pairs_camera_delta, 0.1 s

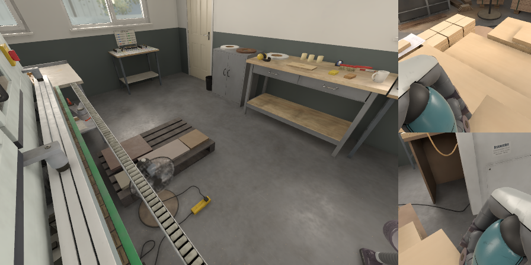R 986 911 330, 20 98 -5, -96 19 -20, 0, tips 30 55 100, 25 61 154, 9 54 93. L 1407 1024 162, -44 77 46, -46 -63 62, 0, tips 30 -55 100, 25 -63 155, 9 -55 93. Base. Camera 1518, -2 -79 -61

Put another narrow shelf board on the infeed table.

R: position x=+16 y=+2 z=-6 rotation rx=-0.5 ry=-0.4 rz=-1.5 index index_x=+8 index_y=-33 index_z=-18 | L: position x=-21 y=-5 z=+7 rotation rx=+0.4 ry=+0.5 rz=+1.9 index index_x=+8 index_y=+36 index_z=-19 | base forward=+22 left=-29 turn_left=-2.9
